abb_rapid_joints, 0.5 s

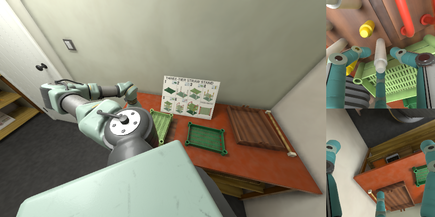R joints 92 35 -78 115 -128 126 126, 430 -139 321, 0 0 -100, 0 100 0, 142, tips 0 -82 147, 71 41 147, -71 41 147. L joints 97 131 -119 113 -128 83 15, 70 601 107, 0 0 -100, 61 80 0, 40, tips 0 28 147, 24 -14 146, -24 -14 146. Torso joints 442. Base. Head 67 46. Camera 54 77 699, 27 65 -72, 92 -38 0
T_ROB_R: MoveAbsJ [91.6,35.5,-78.1,115.4,-127.6,125.9,126.3], vmax, fine, tool0;
T_ROB_R: g_MoveTo 142.1;
T_ROB_R: Set_thumb [0.0,-81.8,146.7];
T_ROB_R: Set_index [70.7,40.8,146.7];
T_ROB_R: Set_middle [-70.7,40.8,146.7];
T_ROB_L: MoveAbsJ [96.9,131.0,-119.2,113.5,-128.2,82.9,15.1], vmax, fine, tool0;
T_ROB_L: g_MoveTo 39.8;
T_ROB_L: Set_thumb [0.0,28.0,146.6];
T_ROB_L: Set_index [24.3,-14.0,146.4];
T_ROB_L: Set_middle [-23.9,-13.7,146.4];
Set_torso [441.9];
Set_base [0.0,0.0,0.0];
Set_head [67.5,45.5];

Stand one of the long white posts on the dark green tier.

T_ROB_L: MoveAbsJ [97.0,131.2,-119.6,113.5,-128.4,82.6,15.2], vmax, fine, tool0;
T_ROB_L: g_MoveTo 39.9;
T_ROB_L: Set_thumb [0.0,27.5,146.6];
T_ROB_L: Set_index [24.1,-14.5,147.0];
T_ROB_L: Set_middle [-24.5,-14.4,147.0];
Set_head [67.3,45.5];
